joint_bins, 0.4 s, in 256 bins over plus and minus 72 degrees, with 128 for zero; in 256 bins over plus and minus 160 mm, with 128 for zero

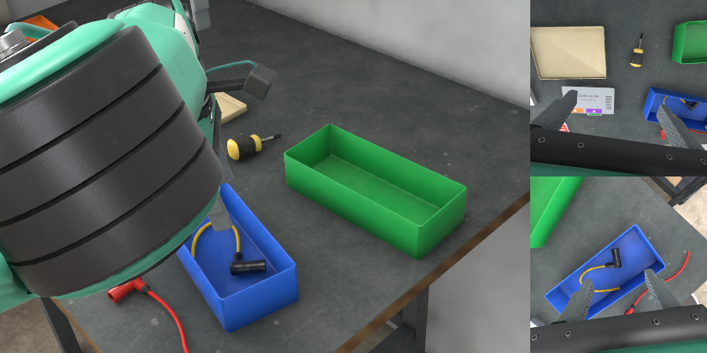R joints 117 28 -117 106 -82 71 -78, 579 -110 141, 17 -6 -98, -49 -87 -3, 70. L joints 105 30 -92 77 -78 98 -132, 679 173 247, 0 0 -100, 0 -100 0, 110. Torso joints 546. Camera 367 -679 627, 34 72 -61, 86 -50 -10

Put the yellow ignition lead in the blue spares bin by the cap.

129 128 128 128 128 129 128 162 128 128 128 128 128 128 128 255 128
